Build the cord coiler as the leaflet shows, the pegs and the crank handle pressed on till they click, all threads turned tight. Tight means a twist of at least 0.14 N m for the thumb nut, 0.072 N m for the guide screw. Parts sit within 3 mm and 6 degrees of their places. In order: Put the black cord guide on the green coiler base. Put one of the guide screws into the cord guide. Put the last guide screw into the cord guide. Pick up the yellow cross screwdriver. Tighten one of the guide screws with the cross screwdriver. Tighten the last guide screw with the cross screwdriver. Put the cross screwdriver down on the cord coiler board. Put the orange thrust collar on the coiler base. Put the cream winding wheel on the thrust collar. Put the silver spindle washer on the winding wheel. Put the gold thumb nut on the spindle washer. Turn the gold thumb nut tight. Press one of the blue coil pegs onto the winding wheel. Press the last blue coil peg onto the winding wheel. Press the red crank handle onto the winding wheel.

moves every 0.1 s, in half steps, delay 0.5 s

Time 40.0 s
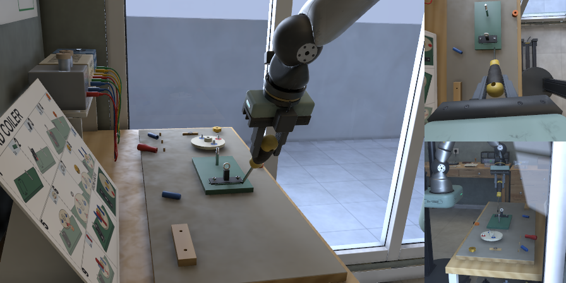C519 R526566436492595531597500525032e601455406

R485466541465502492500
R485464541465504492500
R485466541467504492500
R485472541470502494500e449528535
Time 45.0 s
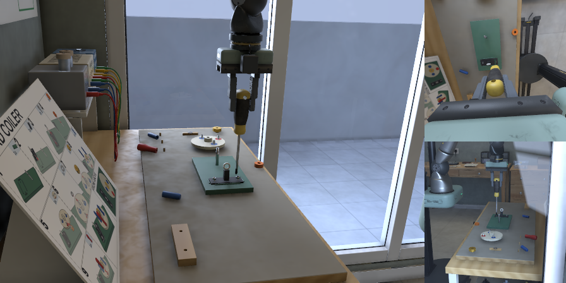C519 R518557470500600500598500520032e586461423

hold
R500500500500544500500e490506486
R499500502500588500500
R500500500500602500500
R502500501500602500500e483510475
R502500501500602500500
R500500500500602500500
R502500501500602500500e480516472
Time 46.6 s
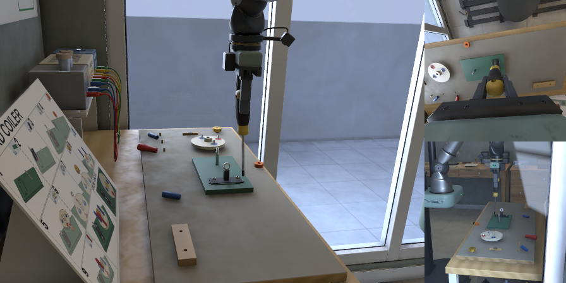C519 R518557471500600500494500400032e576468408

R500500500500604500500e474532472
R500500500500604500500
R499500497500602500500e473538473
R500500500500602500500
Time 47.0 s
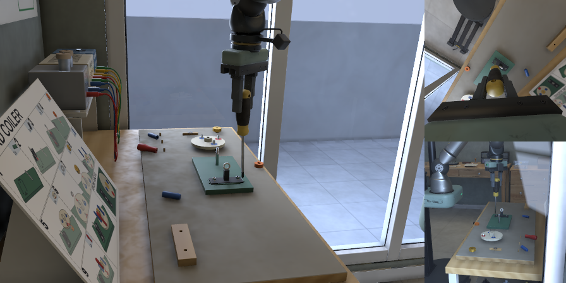C519 R518557471500600500424500435032e571474401

R498502499500602500500
R500500500500602500500e475540480
R500500500500602500500
R498502499500602500500e476542485
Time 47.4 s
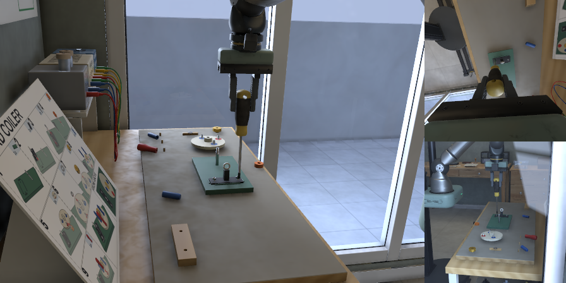C519 R518557470500600500400500510032e565481395

R500500500500604500500
R500500500500604500500e479540488
R499500502500602500500
R499500502500602500500
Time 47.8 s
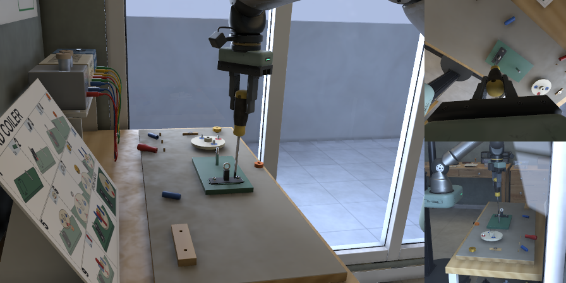C519 R518557470500600500437500578032e560490391

R499500502500604500500e483538494
R500500500500604500500
R500500500500596500500e484534496
R502500501500558500500
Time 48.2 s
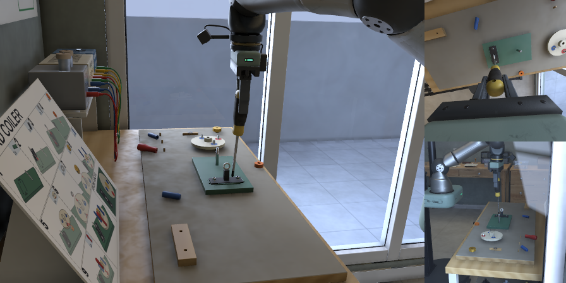C519 R518557470500600500513500599032e555499388

hold
R500500500500502500500
R500498500
hold
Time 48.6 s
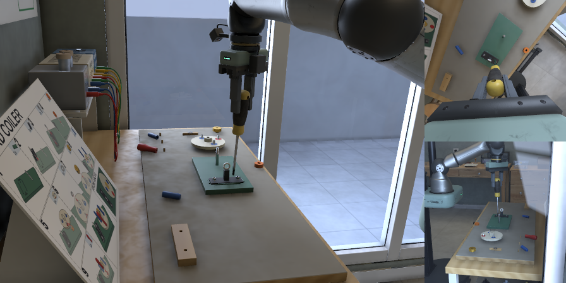C519 R518557470500600500580500561032e552507387

R500492500500494500500
R500488500500482500500
R502492501500446500500
R500498500500410500500e514472503
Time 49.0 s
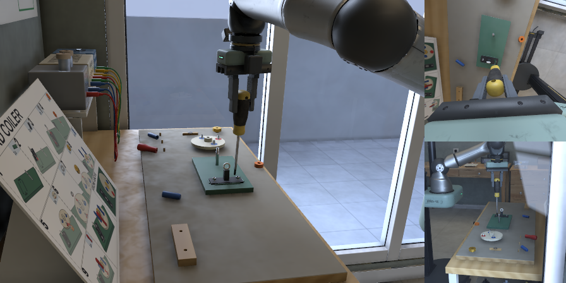C519 R518557470500600500589500546032e551508387

R501498498500396500500
R501498498500394500500e518464504
R502500501500394500500
R500500500500394500500
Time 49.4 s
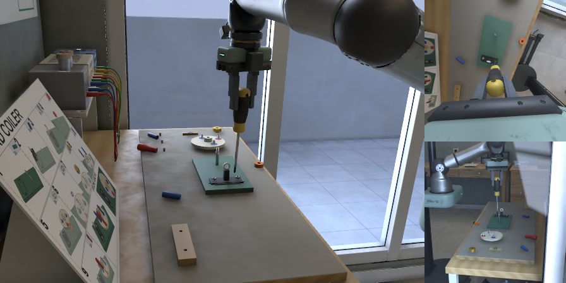C519 R518555470500600500577500564032e553504387

R500498500500394500500e522462510
R502498501500394500500
R500500500500394500500e522462514
R502498501499394502500
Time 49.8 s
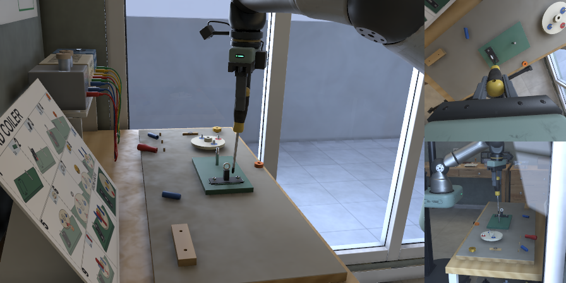C519 R518556470500600500506500600032e557496389

R500500500500394500500e525460520
R502500501500394500500
R500500500500394500500e525464526
R501498503500394500500
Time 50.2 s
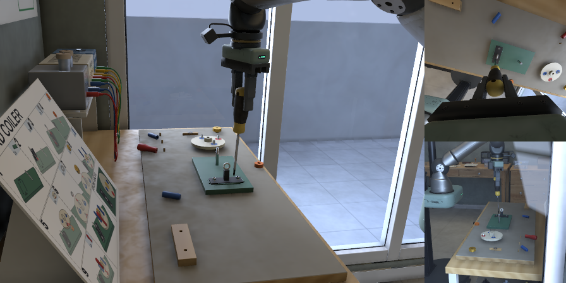C519 R518555470500600500431500572032e562487392

R499498502500394500500
R500498500500392500500e525468530
R500498500500392500500
R500500500500394500500
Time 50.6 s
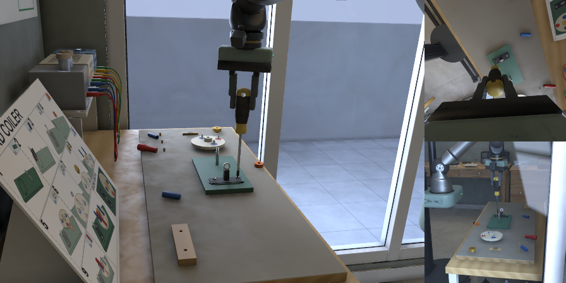C519 R518556471500600500400500498032e568479397

R499500502500394500500e521478531
R498500499500394500500
R498500499500394500500
R499498502500394500500e520482528
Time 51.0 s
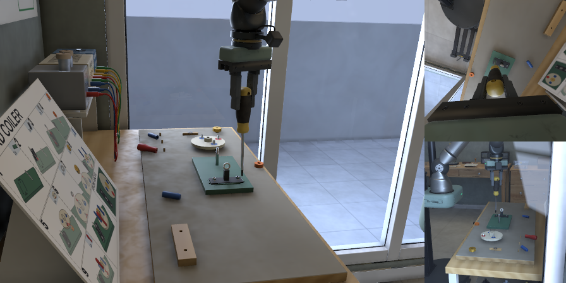C519 R518555471500600500435500424032e574471404

R498498499500394500500
R499500497500394500500
R500498500500394500500e517488525
R500498500500394500500
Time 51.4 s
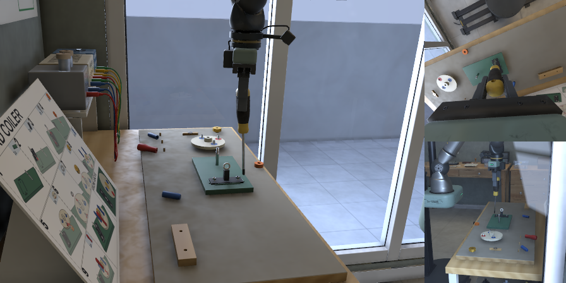C519 R518556471500600500511500401032e579466411

R501500498500392500500
R500500500500394500500
R498500499500394500500e510494519
R500500500500400500500
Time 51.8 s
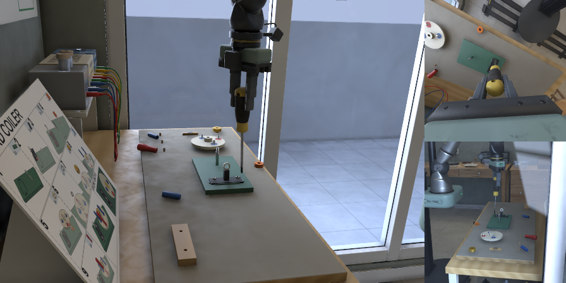C519 R518555471500600500581500441032e582463417

R501502498499440502500
R500506500499480502500
R500508500
R500510500
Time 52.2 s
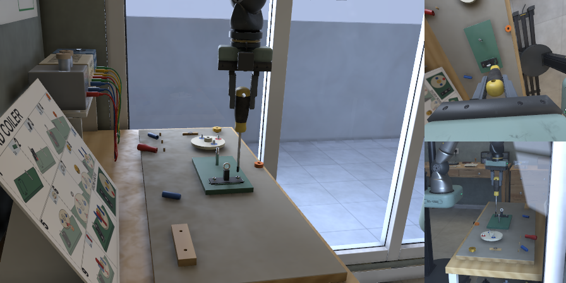C519 R518556471500600500598500520032e585461423

hold
hold
hold
R500500500500546500500
